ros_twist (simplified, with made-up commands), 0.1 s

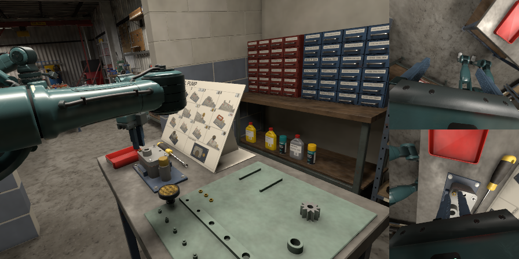R 472 -29 92, 0 0 -100, 99 13 0, 18. L 337 319 214, 0 0 -100, 0 -100 0, 110. Base. Camera 11 -631 376, 75 57 -33, 58 -81 -10

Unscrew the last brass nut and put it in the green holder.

right_twist: {linear: {x: 0.000, y: 0.000, z: -0.032}, angular: {x: 0.00, y: 0.00, z: 0.00}}
right_gripper: {position: 0.018}
left_twist: {linear: {x: 0.000, y: 0.000, z: 0.000}, angular: {x: 0.00, y: 0.00, z: 0.00}}
left_gripper: {position: 0.110}
cmd_vel: {linear: {x: 0.000, y: 0.000}, angular: {z: 0.00}}
